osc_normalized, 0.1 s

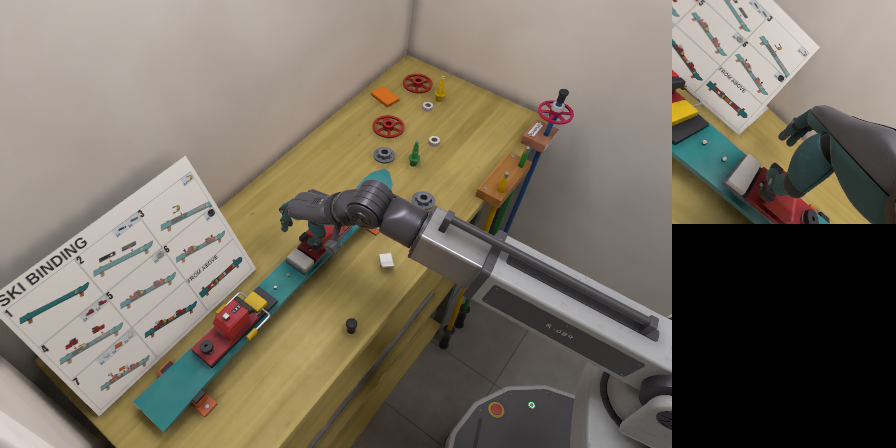R 761 -91 122, 21 -4 -98, 96 -20 21, 46, tips 16 19 121, 23 81 123, 6 80 122, -9 31 76, -17 31 67. Base. Camera 456 515 1019, 21 -58 -79, -94 -35 0

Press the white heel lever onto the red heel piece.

[-0.111, -0.046, 0.013, 0.001, 0.029, 0.102, -0.17, -0.006, -0.006, -0.001, 0.000, 0.000, 0.000, 0.000, 0.007, 0.000, 0.000, 0.000, 0.000, 0.003, 0.002, -0.010, 0.000, 0.000, 0.000]
